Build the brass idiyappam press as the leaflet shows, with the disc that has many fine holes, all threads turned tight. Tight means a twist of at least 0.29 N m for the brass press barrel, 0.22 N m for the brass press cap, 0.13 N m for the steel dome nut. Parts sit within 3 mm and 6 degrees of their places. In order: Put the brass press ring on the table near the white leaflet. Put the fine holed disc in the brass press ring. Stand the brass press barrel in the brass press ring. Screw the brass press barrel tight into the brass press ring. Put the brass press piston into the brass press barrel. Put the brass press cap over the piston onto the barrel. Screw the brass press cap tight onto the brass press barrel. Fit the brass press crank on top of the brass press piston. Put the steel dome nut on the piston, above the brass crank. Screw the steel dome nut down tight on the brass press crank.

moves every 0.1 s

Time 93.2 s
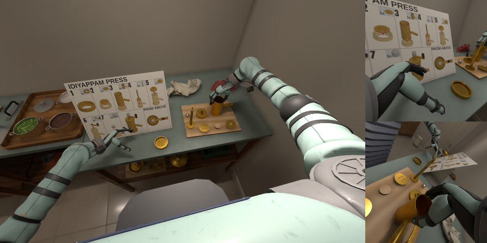C556 R548637378500600500401500486049t514508604i520571605m505570605e585580315 L439647325576564508511500401081t513509603i520412604m506411605e393609227 E487554

hold
hold
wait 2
Rt500520497
hold
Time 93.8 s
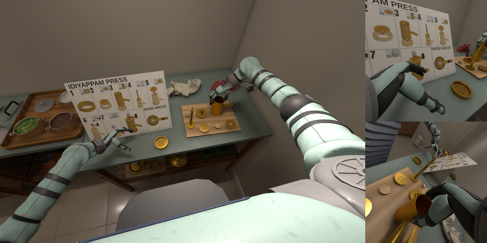C556 R548637378500600500401500486049t514508604i520571605m505570605e585580315 L439647325576564508511500401081t513509603i520412604m506411605e393609227 E487554

hold
hold
hold
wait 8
Rt499520497i500489499
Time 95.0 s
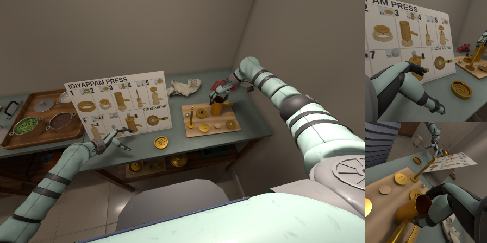C556 R548637378500600500401500486049t514508604i520571605m505570605e585580315 L439647325576564508511500401081t513509603i520412604m506411605e393609227 E487554

hold
hold
hold
R500495498
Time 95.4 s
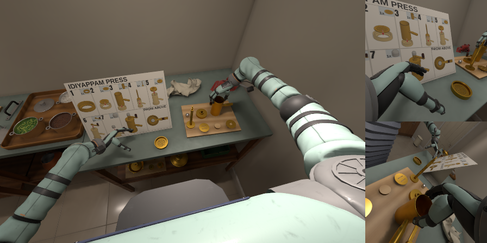C556 R548637378500600500401500486049t512508604i521570605m505570605e585580315 L439647325576564508511500401081t513509603i520412604m506411605e393609227 E487554

R500491497
R500485495
R499480490500501500500
R494480475500502500500t502520497i498489499
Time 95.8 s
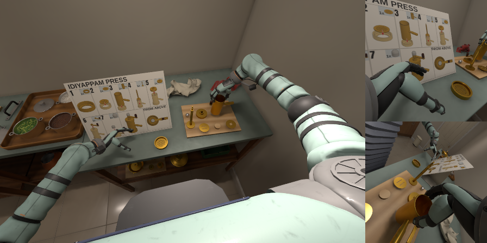C556 R547631375500600500401500487049t512508604i521570605m505570605e590579312 L439647325576564508511500401081t513509603i520412604m506411605e393609227 E487554

R490485460500504500500
R486491452499505500500
R482494451499505500500
R474496456
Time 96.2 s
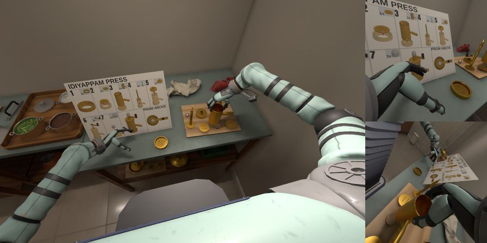C556 R540629355501600501400501494049t513508604i520570605m505570605e604579302 L439646325576564508511500401081t513509603i520412604m506411605e392609227 E487554

R466497462
R458497470499498501500
R453497477500496501500
R451497481500495500500
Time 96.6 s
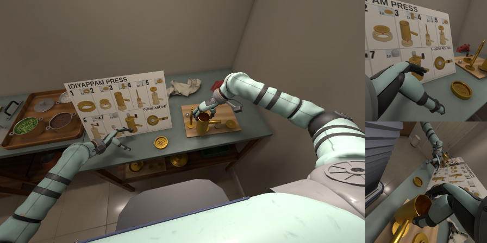C556 R522629343501600500400501490049t513508604i520570605m505570605e602582302 L439647325576564508511500401081t513509603i520412604m506411605e393609227 E487554

R450497483499494500500
R450497483500494501500
R452498484500492501500
R461498487500480500500
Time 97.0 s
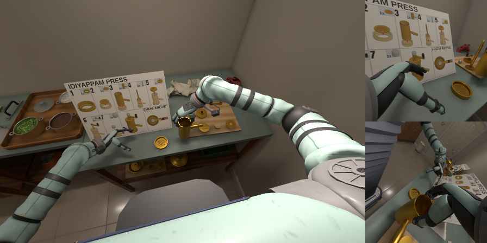C556 R500629336500600500403500476049t513508604i520570605m505570605e588586309 L439647325576564508511500401081t513509603i520412604m506411605e393609227 E487554

R470498490500466500500
R474498492500459501500
R474498493500458501500
R474497493501459500500
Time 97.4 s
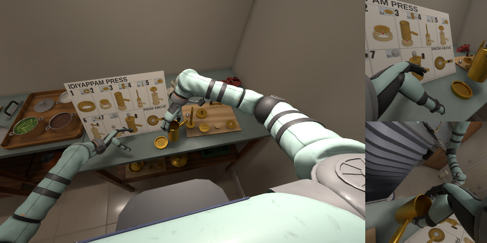C556 R488629333500600499435500424049t513508604i520570605m505570605e568584318 L439647325576564508511500401081t513509603i520412604m506411605e393609227 E487554

R474497492501459500500
R474498491500459500500
R476499492500460500500
R480502494501466500500
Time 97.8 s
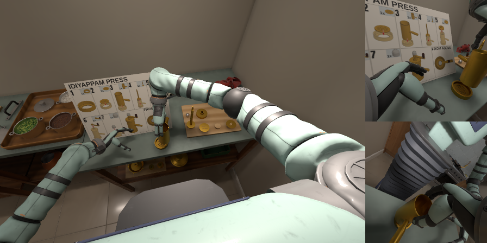C556 R477630330500600499491499400049t513508604i520570605m505570605e542579321 L439647325576564508511500401081t513509603i520412604m506411605e393609227 E487554

R485506495501475500500
R492506496501485500500
R497503498501492500500
hold
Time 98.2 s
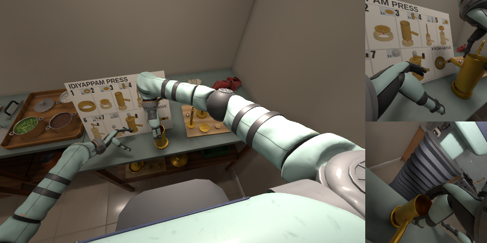C556 R473633329500600499512499401049t513508604i520570605m505570605e529577317 L439647325576564508511500401081t513509603i520412604m506411605e393609227 E487554

R501498499
hold
hold
hold
hold
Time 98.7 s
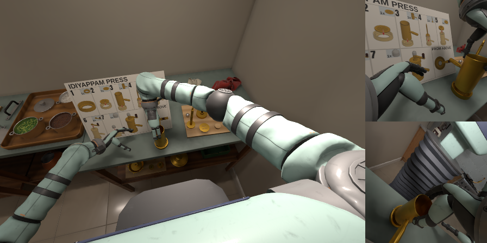C556 R473633329500600500512500401049t513508604i520570605m505570605e529577317 L439647325576564508511500401081t513509603i520412604m506411605e393609227 E487554

Rt502520497
R503497500
hold
hold
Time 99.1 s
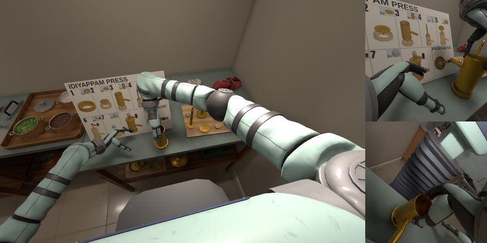C556 R473633330500600500512500401049t513508604i520570605m505570605e529577317 L439647325576564508511500401081t513509603i520412604m506411605e393609227 E487554

hold
hold
hold
hold
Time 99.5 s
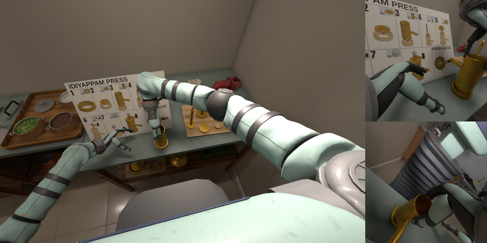C556 R473633330500600500512500401049t513508604i520570605m505570605e529577317 L439647325576564508511500401081t513509603i520412604m506411605e393609227 E487554

hold
hold
hold
hold
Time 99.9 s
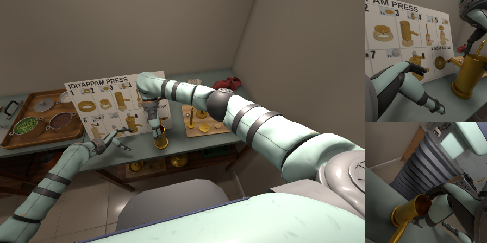C556 R473633330500600500512500401049t513508604i520570605m505570605e529577317 L439647325576564508511500401081t513509603i520412604m506411605e393609227 E487554

hold
hold
hold
hold
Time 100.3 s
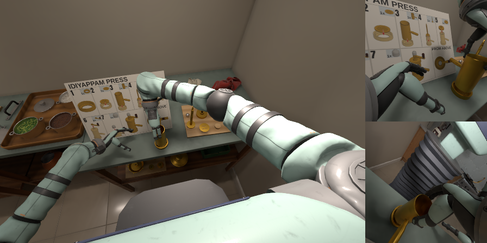C556 R473633330500600500512500401049t513508604i520570605m505570605e529577317 L439647325576564508511500401081t513509603i520412604m506411605e393609227 E487554

hold
hold
hold
hold
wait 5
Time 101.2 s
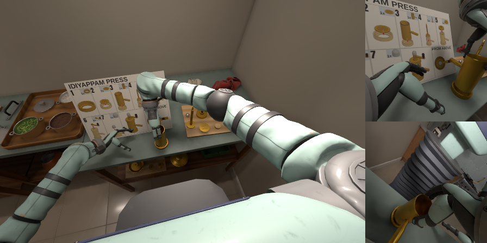C556 R473633330500600500512500401049t513508604i520570605m505570605e529577317 L439647325576564508511500401081t513509603i520412604m506411605e393609227 E487554

hold
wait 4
Rt500520497
hold
hold
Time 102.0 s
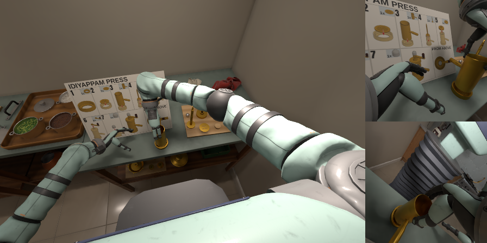C556 R473633330500600500512500401049t513508604i520570605m505570605e529577317 L439647325576564508511500401081t513509603i520412604m506411605e393609227 E487554

hold
hold
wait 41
R502498499
R502499498501500500500
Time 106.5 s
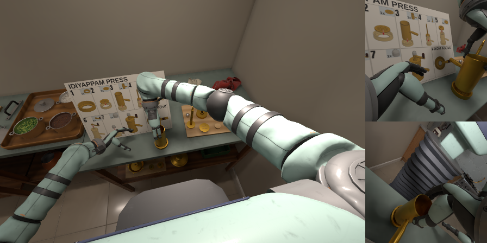C556 R473633330500600500512500401049t513508604i520570605m505570605e529577317 L439647325576564508511500401081t513509603i520412604m506411605e393609227 E487554

R501500498
R501501498501500500500
R501501498
hold
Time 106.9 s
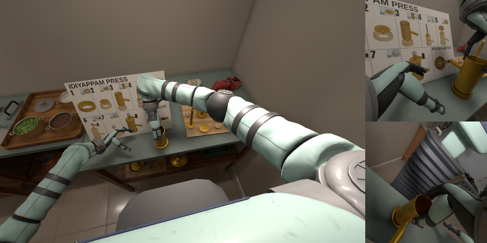C556 R473635329500600501512501401049t513508604i520570605m505570605e529578317 L439647325576564508511500401081t513509603i520412604m506411605e393609227 E487554

hold
hold
hold
hold
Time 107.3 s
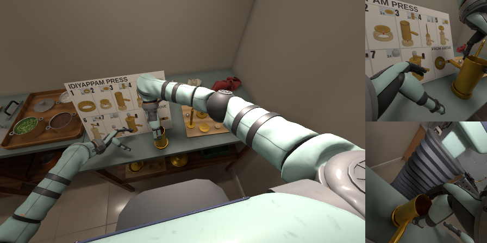C556 R473635329500600501512501401049t513508604i520570605m505570605e529578317 L439647325576564508511500401081t513509603i520412604m506411605e393609227 E487554

hold
R501498499501500501500
R501500499
R501501499
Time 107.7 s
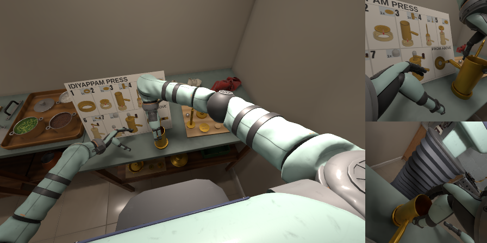C556 R473636329500600501512501401049t513508604i520570605m505570605e529579317 L439647325576564508511500401081t513509603i520412604m506411605e393609227 E487554

R501501499
R502501499
R502500499
Rt502520497
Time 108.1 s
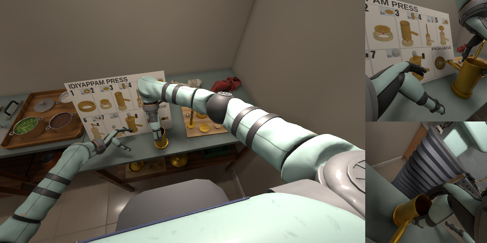C556 R473637329500600501512501401049t513508604i520570605m505570605e529579316 L439647325576564508511500401081t513509603i520412604m506411605e393609227 E487554

hold
hold
hold
R501498499
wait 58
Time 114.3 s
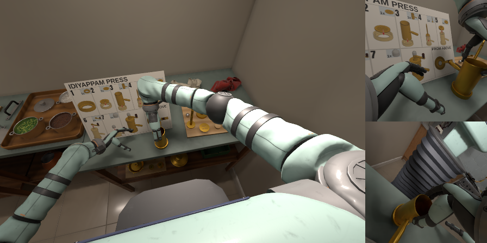C556 R473637329500600501512501401049t513508604i520570605m505570605e529579316 L439647325576564508511500401081t513509603i520412604m506411605e393610227 E487554

hold
hold
hold
hold
hold
hold
hold
hold
hold
hold
Rt500520497
hold
hold
hold
hold
hold
hold
hold
hold
hold
hold
hold
hold
Rt502520497
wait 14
R502500499 Lt500498501i500502501m500503500
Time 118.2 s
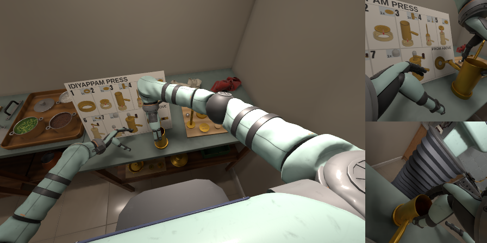C556 R473637329500600501512501401049t513508604i520570605m505570605e529579316 L439647325576564508511500401081t513509603i520412604m506411605e393610227 E487554

R502502499500502500500
R501502499500512500500 Lm500502500
R501501499500525500500
R501501500500538500500
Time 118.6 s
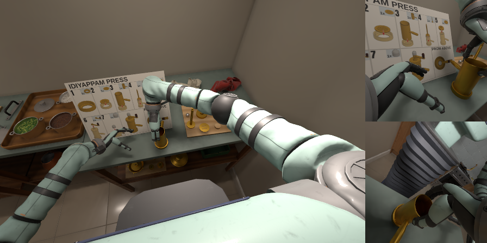C556 R473638330501600501485501401049t513507604i520570605m505569605e533581317 L439647325576564508511500401081t513507604i520414605m505414605e393610228 E487554

R501502500501548500500
R502501500501553501500
R502501500500554501500
R501502501500553501500
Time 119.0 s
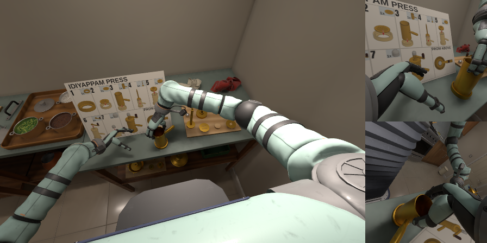C556 R473638330502600501419502441049t512507604i520570605m505569605e553588317 L439647325576564508511500401081t513507604i520414605m505414605e393610227 E487554

R502502501500553501500e536517488
R502501500500553500500
R502501500500553500500e519518484
R502502500500553501500
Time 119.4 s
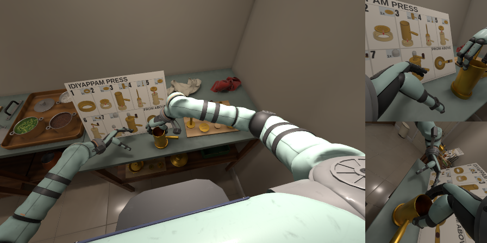C556 R473638330502600500402502517049t512507604i520570605m505569605e566595312 L439647326576564508511500401081t513507604i520414605m505414605e393610228 E487554

R502502500501553501500t503521497m500491499
R501501500501553500500
R501501500500554500500
R501501500500554500500
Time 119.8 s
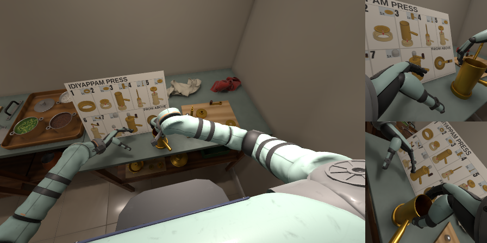C556 R473638331500600498445502583049t513507604i520569605m505569605e560607301 L439647326576564508511500401081t513507604i520414605m505414605e393610228 E487554

R501501500501554499500
R502501499501554499500
R503501498500552499500e447512461
R503501498500543499500e459500479
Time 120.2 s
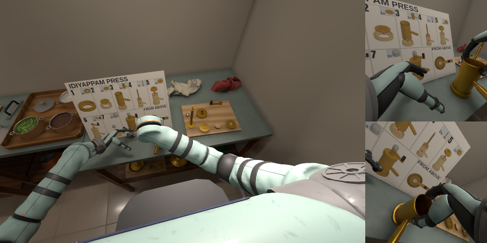C556 R474638331499600498519502598049t514507604i520570605m505569605e539616284 L439647326576564508511500401081t513507604i520414605m505414605e394609228 E487554

R502501499501532499500e472495491
R502501499501518499500
hold
hold
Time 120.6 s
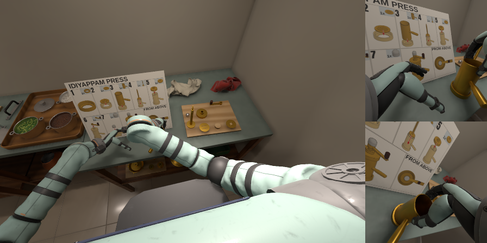C556 R474638330500600499541501591049t514507604i520570605m505569605e531614281 L439646326576564508511500401081t513507604i520414605m505414605e393610228 E487554

Rt500521498m500492499
hold
hold
L502499500
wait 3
R502502499t500511499i500495500m500496499
Rt500500499i500499500m500499500
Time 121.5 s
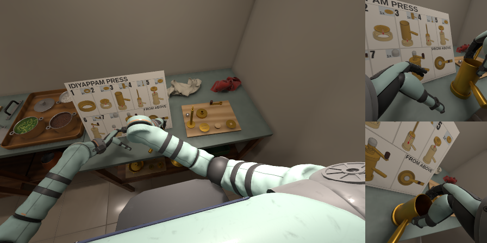C556 R474638330500600499541501591050t514507604i520570605m505569605e531614281 L439647326576564508511500401081t513507604i520414605m505414605e393610228 E487554

Rt500499500i500501500m500501500
Rt500499500i500502500m500502500
R502500499t500498500i500502500m500503500 L501498499
Rt500498500i500503500m500503500
Rt499494500i500506500m500507500
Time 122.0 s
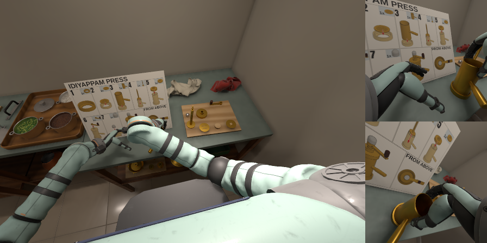C556 R474639330500600499541501591056t514504604i520573605m505572605e531615280 L439646326576564508511500401081t513507604i520414605m505414605e393610228 E487554

Rt499497500
hold
hold
R501498500500493500500e510498512
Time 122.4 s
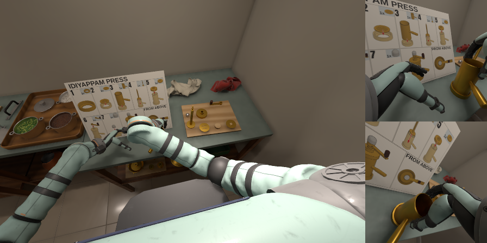C556 R474639330500600499541501591064t513501604i521578605m505578605e531615280 L439647326576564508511500401081t513507604i520414605m505414605e393610228 E487554

R500498500500482500500e526495528
R501498500500469501500
R501498500499456501500
R501498499499448500500
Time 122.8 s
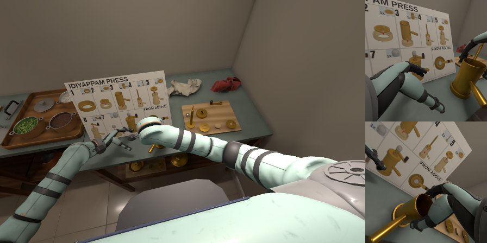C556 R474638330500600499496501600064t513501604i521578605m505578605e547610296 L439647326576564508511500401081t513507604i520414605m505414605e393610228 E487554

R501498499499446500500
R501497499499447500500
R500496500499446501500
R500497500499446501500
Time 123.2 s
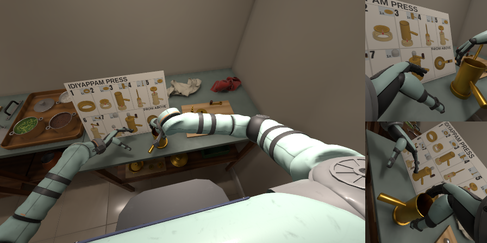C556 R473638330502600500424502565064t513501604i521578605m505578605e565596311 L439646325576564508511500401081t513507604i520414605m505414605e393610227 E487554

R500497500499446501500
R500497500499447501500e501470519
R500496501499447501500
R500497501499447501500
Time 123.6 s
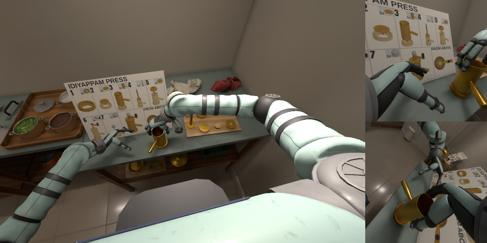C556 R474638330502600501401503489064t513501604i520578605m505578605e566582320 L439646325576564508511500401081t513507604i520414605m505414605e393609227 E487554

R499497500499447501500
R499497499499447501500
R500497499499447500500
R500498498500447500500
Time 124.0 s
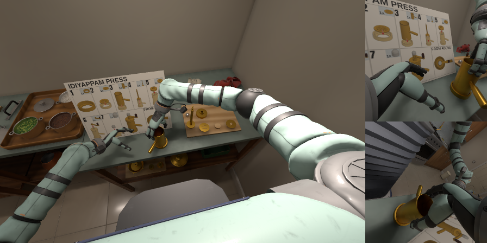C556 R473637330500600501439501420064t513501604i520578605m505578605e550580321 L439646325576564508511500401081t513507604i520414605m505414605e393609227 E487554

R500499498500447500500
R501499499500446500500
R501498499501446499500
R501498499501447499500
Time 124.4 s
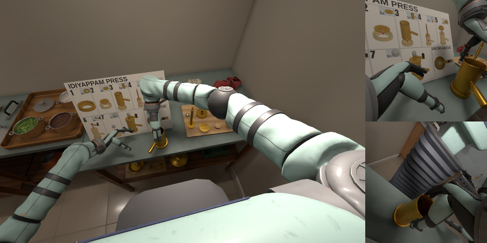C556 R473637330499600500517500401064t513501604i520578605m505578605e527575317 L439646325576564508511500401081t513507604i520414605m505414605e393609227 E487554

R501498499501447499500e459489482
R501498499501447499500e470486486
R502499499501447499500e483489492
R502499499501447500500
